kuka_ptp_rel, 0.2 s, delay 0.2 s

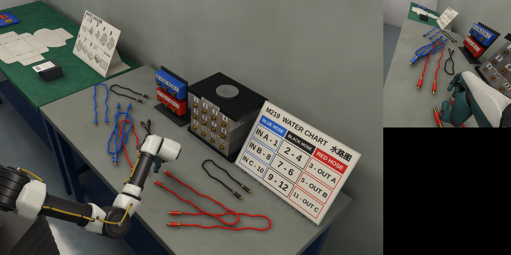R joints 27 39 90 64 -84 -15, 522 -369 928, -9 22 -97, 91 41 1, 14, tips 17 26 107, 17 68 108, 6 44 74, -10 40 66, -22 39 59. Torso joints 363. Base. Camera -425 -873 2010, 73 27 -64, 35 -94 1

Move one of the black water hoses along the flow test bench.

PTP_REL {A1 2.14, A2 -4.80, A3 -2.06, A4 -2.77, A5 -2.78, A6 -4.12}
GRIP(14.6)
